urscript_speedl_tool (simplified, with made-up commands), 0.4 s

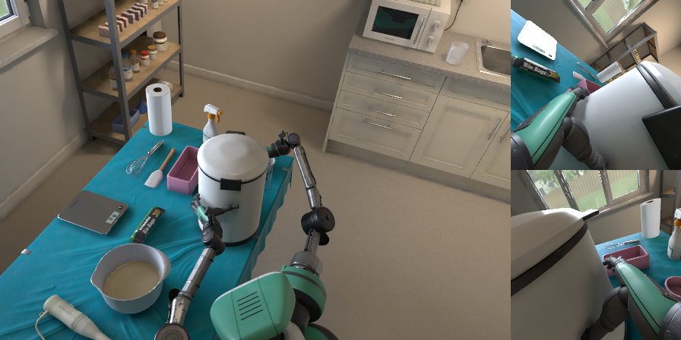R 64 1119 1204, -46 55 -70, -83 1 55, 96, tips 15 -36 107, 21 129 107, 4 130 108, -13 130 105, -31 124 84. L -30 1115 1043, 49 11 87, 86 -25 -45, 96, tips 15 36 107, 21 -129 108, 4 -130 109, -13 -130 105, -30 -123 86. Camera 1336, 6 68 73, 100 -9 0

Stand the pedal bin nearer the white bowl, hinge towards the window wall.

right: speedl(in_tool([0.027, -0.001, 0.045, 0.03, 0.00, -0.02]), a=5)
right: rq_move(0)
right: set_thumb([0.001, -0.002, 0.000])
right: set_index([0.000, 0.004, 0.000])
right: set_middle([0.002, -0.002, 0.003])
right: set_ring([0.000, -0.016, 0.014])
right: set_little([0.003, -0.008, 0.013])
left: speedl(in_tool([0.002, 0.014, 0.038, -0.03, 0.01, 0.00]), a=5)
left: rq_move(0)
left: set_thumb([-0.001, 0.001, -0.004])
left: set_index([0.000, 0.009, 0.008])
left: set_middle([0.000, 0.013, 0.009])
left: set_ring([0.000, 0.016, 0.012])
left: set_little([0.003, 0.013, 0.012])
